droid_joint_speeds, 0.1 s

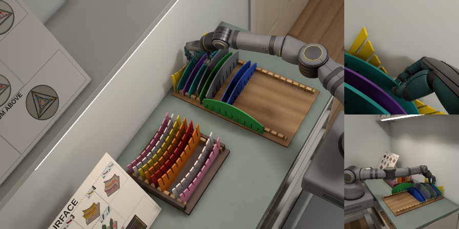R joints 33 89 81 45 -94 40 16, 739 -76 89, 15 0 -99, 99 1 15, 4, tips 13 30 104, 17 46 105, 4 47 105. Torso joints 581. Base. Camera 9 821 1453, 40 -39 -83, -82 -55 -14

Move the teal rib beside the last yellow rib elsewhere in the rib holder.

[0.00, 0.00, 0.00, 0.00, 0.00, 0.00, 0.00, 1.00, 0.000, 0.000, 0.000, 0.000, 0.000, 0.000, 0.000, -0.012, 0.000, 0.000, 0.000, 0.000, 0.00]
